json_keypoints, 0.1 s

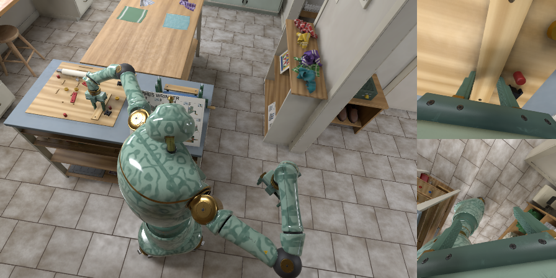R 341 -331 273, 0 0 -100, 0 -100 0, 110. L -22 728 23, -14 -13 -98, 69 -72 0, 45. Base. Camera -142 -395 1219, 39 38 -84, 79 -61 9
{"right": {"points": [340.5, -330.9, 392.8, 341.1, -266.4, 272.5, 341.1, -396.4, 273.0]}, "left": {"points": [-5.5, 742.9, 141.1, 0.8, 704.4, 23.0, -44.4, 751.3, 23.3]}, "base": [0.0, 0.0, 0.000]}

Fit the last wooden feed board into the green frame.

{"right": {"points": [340.7, -330.9, 392.7, 341.2, -266.4, 272.5, 341.2, -396.4, 273.0]}, "left": {"points": [-5.9, 742.5, 140.9, -12.4, 718.0, 22.9, -31.4, 737.7, 23.0]}, "base": [-0.2, -0.2, 0.000]}
